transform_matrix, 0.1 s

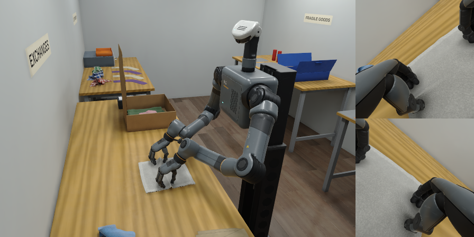R 466 -115 18, 1 2 -100, 100 1 1, 37, tips 16 16 124, 26 70 124, 6 69 124, -14 66 121. L 462 72 18, 0 0 -100, -100 -2 0, 35, tips 16 -18 124, 26 -70 125, 6 -69 124, -14 -67 121. Base. Camera 691 1153 860, -23 -88 -41, -97 25 1
right matrix: -0.012 1.000 0.010 0.466 1.000 0.012 0.021 -0.115 0.021 0.010 -1.000 0.018; gripper: 0.037; thumb: 0.016 0.016 0.124; index: 0.026 0.070 0.124; middle: 0.006 0.069 0.124; ring: -0.014 0.066 0.121
left matrix: 0.018 -1.000 0.004 0.462 -1.000 -0.018 0.000 0.072 0.000 -0.004 -1.000 0.018; gripper: 0.035; thumb: 0.016 -0.018 0.124; index: 0.026 -0.070 0.125; middle: 0.006 -0.069 0.124; ring: -0.014 -0.067 0.121
base: 0.000 0.000 0.000

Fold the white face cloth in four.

right matrix: -0.011 1.000 0.009 0.467 1.000 0.010 0.019 -0.116 0.019 0.009 -1.000 0.012; gripper: 0.019; thumb: 0.017 0.023 0.124; index: 0.026 0.066 0.124; middle: 0.006 0.065 0.124; ring: -0.013 0.060 0.121
left matrix: 0.019 -1.000 -0.004 0.462 -1.000 -0.019 0.002 0.073 -0.002 0.004 -1.000 0.013; gripper: 0.025; thumb: 0.017 -0.024 0.124; index: 0.025 -0.064 0.125; middle: 0.006 -0.065 0.124; ring: -0.014 -0.062 0.121
